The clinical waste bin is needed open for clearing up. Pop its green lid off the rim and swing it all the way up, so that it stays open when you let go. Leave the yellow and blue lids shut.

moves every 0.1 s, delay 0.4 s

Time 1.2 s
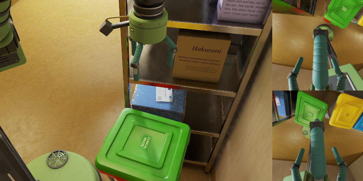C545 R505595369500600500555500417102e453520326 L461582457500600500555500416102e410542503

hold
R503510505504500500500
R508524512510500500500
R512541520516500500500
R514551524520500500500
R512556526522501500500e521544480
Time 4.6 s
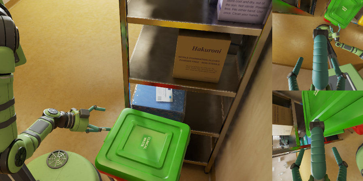C545 R464704409580551531499553415102e413639332 L461582457500600500555500416102e410542503

hold
hold
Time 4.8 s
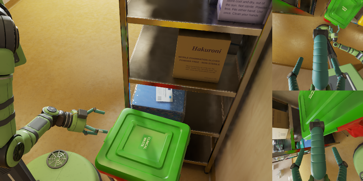C545 R462709408583552518491545411102e409641337 L461582457500600500555500416102e410542503

R517502499
R532504498500501500500
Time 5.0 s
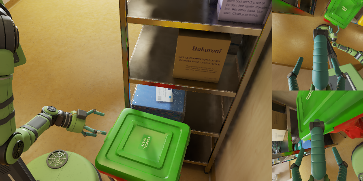C545 R461710407584553515489543410102e407642340 L461582457500600500555500416102e410542503

R539504496
R531503494
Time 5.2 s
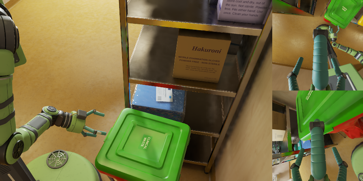C545 R461710407584553514489542410102e407642340 L461582457500600500555500416102e410542503

R520501494
R512498495
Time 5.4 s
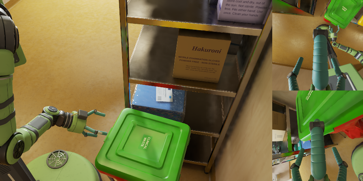C545 R464711407584553514489542410102e407642340 L460582457500600500555500416102e410542503

R505494498
R502490499
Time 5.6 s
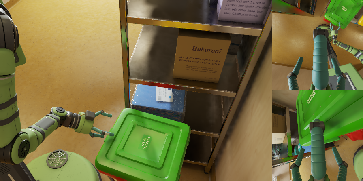C545 R471711406584553513488542410102e411643341 L461582457500600500555500416102e410542503

R501487499
R502484499
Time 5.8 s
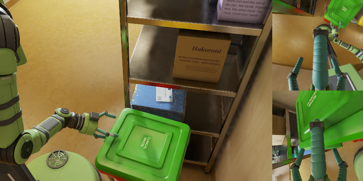C545 R474712405584553513488542410102e413643340 L461582457500600500555500416102e410542503

R507480497e506495488
R511477496
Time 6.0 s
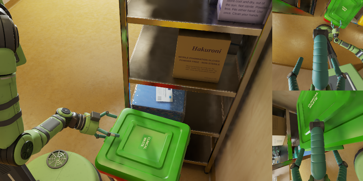C545 R475710405584553514488542410102e414642340 L461582457500600500555500416102e410542503

R510482496
R507490498
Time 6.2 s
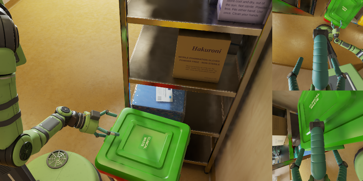C545 R475708405584553514488542410102e414642339 L461582457500600500555500416102e410542503

hold
hold
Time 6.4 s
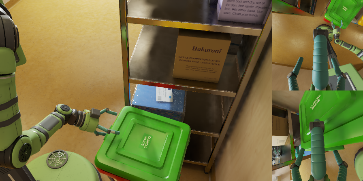C545 R476705404583553514487542410102e414641337 L461582457500600500555500416102e410542503

hold
R506488498500499498500
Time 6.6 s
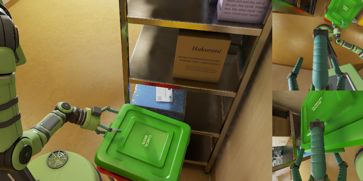C545 R477702404583553514488543410102e415640335 L460582457500600500555500416102e410542503

R510475495501499496500
R516457492501500494500
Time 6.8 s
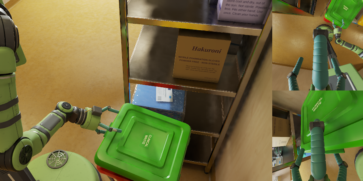C545 R477701403583553514487542410102e415640335 L461582457500600500555500416102e410542503

R520445491501500493500
R525438489501500493500
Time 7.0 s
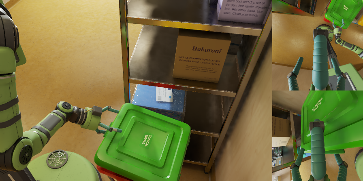C545 R478701404584553514488542410102e416640335 L461582457500600500555500416102e410542503

R528437488501500492500
R531438487501500492500
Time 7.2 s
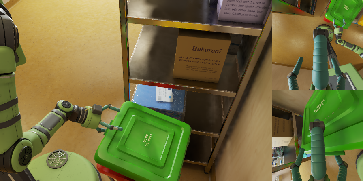C545 R479696403585551514489543411102e416639333 L461582457500600500555500416102e410542503

R532439487501500491500
R535441486501500491500
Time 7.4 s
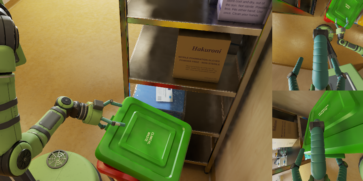C545 R483686401587547515491544411102e417638329 L461582457500600500555500416102e410542503

R538443485501500491500
R542446483501500491500
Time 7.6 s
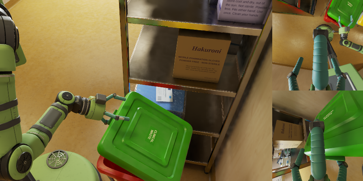C545 R488675399589543515493545411102e420635325 L461582457500600500555500416102e410542503

R545450482502500491500
R549454481502500491500
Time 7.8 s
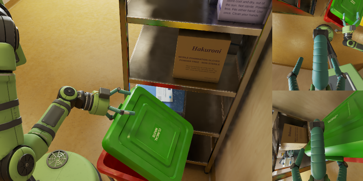C545 R493665397591539515495546411102e423632322 L461582457500600500555500416102e410542503

R552458480502500491500
R555464478501500491500
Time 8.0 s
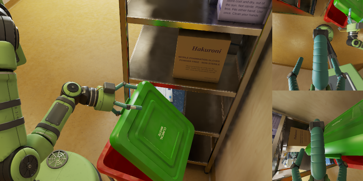C545 R500655394593534515497547412102e428629319 L461582457500600500555500416102e410542503

R557469477501501491500
R559475476501501491500
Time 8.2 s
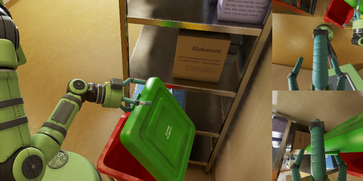C545 R506648392594531516499548412102e433625316 L461582457500600500555500416102e410542503

R561480475501501491500
R562487474501500491500
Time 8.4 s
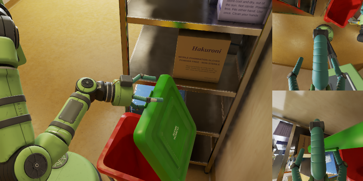C545 R517639387596524516503549413102e439620313 L461582457500600500555500416102e410542503

R562493473501500491500
R559500475502500492500
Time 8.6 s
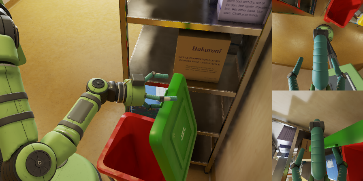C545 R527634384597519516505549413102e443615311 L461582457500600500555500416102e410542503

R553504477501500492500
R542508482501500494500
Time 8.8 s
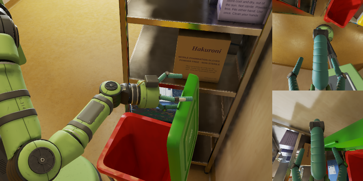C545 R538631379598513516507550413102e447612311 L461582457500600500555500416102e410542503

R530508487500500496500
R517507493
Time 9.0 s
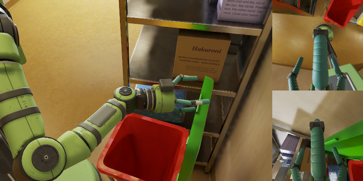C545 R547629376598509516510550414102e449612312 L461582457500600500555500416102e410542503

R507504498500500499500
R501502500
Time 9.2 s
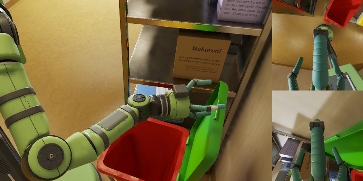C545 R559630371599503516513550414102e451614315 L461582457500600500555500416102e410542503

hold
hold
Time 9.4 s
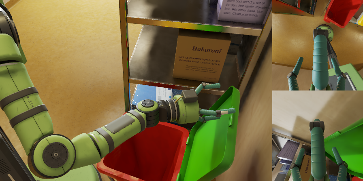C545 R563630369599501516514550414102e452616318 L461582457500600500555500416102e410542503

R488501498
R475500496
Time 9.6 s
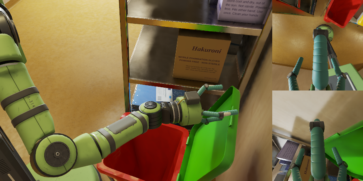C545 R565631368599500516514550414102e453617319 L461582457500600500555500416102e410542503

R457500493
R446499492
